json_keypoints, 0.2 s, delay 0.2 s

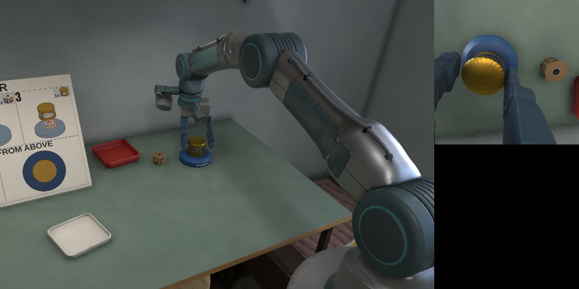R 772 -84 892, 0 0 -100, 46 89 -1, 66. Base. Camera -185 537 1553, 69 -53 -50, -56 -82 11
{"arm": {"points": [772.2, -83.6, 1011.7, 752.1, -122.3, 891.9, 791.5, -45.9, 891.4]}, "base": [0.0, 0.0, 0.000]}

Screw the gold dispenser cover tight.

{"arm": {"points": [744.4, -85.0, 1012.2, 764.0, -122.6, 892.0, 723.0, -47.0, 892.4]}, "base": [0.0, -0.1, 0.000]}
